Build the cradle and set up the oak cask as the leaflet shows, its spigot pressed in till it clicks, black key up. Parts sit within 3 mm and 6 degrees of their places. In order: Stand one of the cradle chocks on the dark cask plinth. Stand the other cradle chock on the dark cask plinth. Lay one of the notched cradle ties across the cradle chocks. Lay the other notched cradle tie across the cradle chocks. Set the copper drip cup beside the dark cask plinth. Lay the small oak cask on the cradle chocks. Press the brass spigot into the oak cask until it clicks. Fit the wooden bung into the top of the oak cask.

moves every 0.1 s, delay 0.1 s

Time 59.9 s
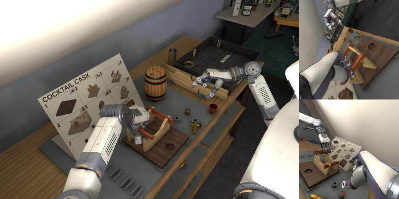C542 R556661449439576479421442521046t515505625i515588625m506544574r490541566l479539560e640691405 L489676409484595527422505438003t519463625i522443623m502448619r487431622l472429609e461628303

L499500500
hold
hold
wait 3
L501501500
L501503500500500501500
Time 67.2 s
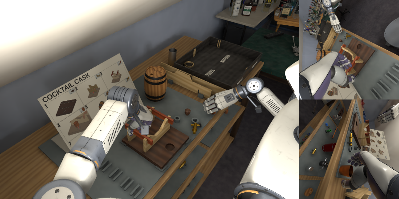C542 R579699461471582549414500450062t515508624i521585625m504585625r488586622l473588609e661685394 L488662392468594507423478440028t515475624i521432625m504432625r487431622l472429609e459611299

hold
hold
Rt502517501i500491501m500492501
Rt501516501i502495501m499495502
Rt501519500i502488499m499489498
Rt502519498i501488498m500488497
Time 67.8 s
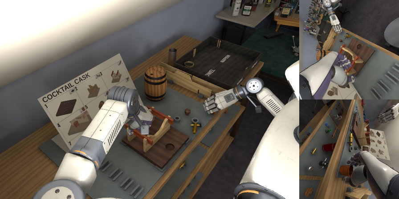C542 R579699461471582550414500450040t516524625i523578626m503579626r488586622l473588609e661685394 L488662392468594507423478440028t515475624i521432625m504432625r487431622l472429609e460611299

Rt502519497i500488498m500489497
Rt502522495i499489498m501490497
Rt501523495i499489498m501489497
Rt500523495
Rt499523494
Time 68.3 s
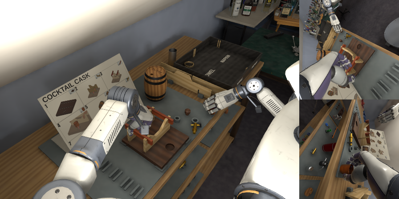C542 R579699461471582550414500450032t517527626i523574625m504574625r488586622l473588609e661685394 L488662392468594507423478440028t515475624i521432625m504432625r487431622l472429609e460611299

Rt498523494
Rm500489496
hold
hold
R499491500
